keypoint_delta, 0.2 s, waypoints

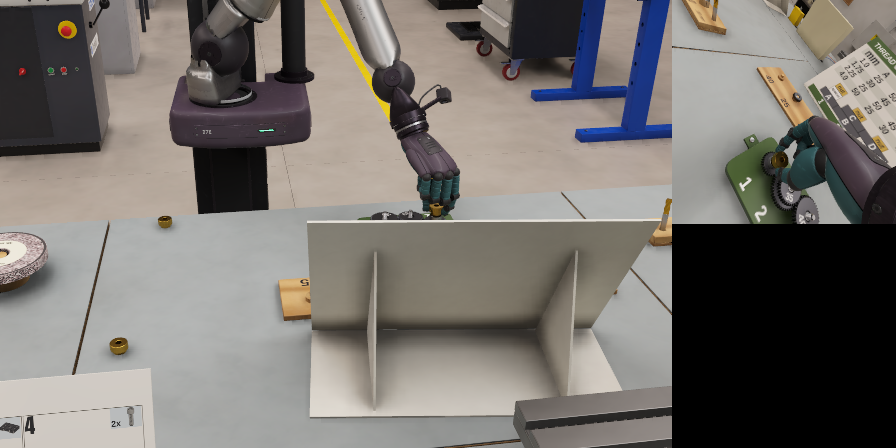R 182 638 1279, 0 100 0, 60 0 -80, 8, tips 8 30 125, 22 61 126, 7 45 69, -10 41 63, -22 41 56. Base. Camera 699, 0 47 88, 100 0 0

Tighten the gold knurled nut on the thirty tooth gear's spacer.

R500500501505501493496501505t511516495i496486495m500500499r500500500l500500500 B500500500
